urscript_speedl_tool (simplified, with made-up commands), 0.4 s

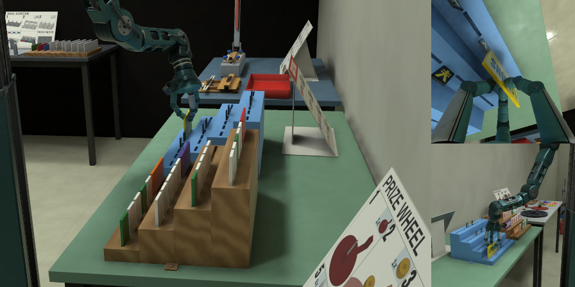R -91 438 1693, 4 99 16, -40 -13 91, 8, tips 0 -13 152, 10 6 151, -11 6 152. Base. Camera 519, 0 30 95, 100 1 0

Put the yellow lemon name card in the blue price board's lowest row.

speedl(in_tool([-0.003, 0.003, 0.015, 0.07, 0.03, 0.00]), a=5)
rq_move(255)
set_thumb([0.000, 0.000, 0.000])
set_index([0.000, 0.000, 0.000])
set_middle([0.000, 0.000, 0.000])
set_base([0.000, 0.000, 0.000])
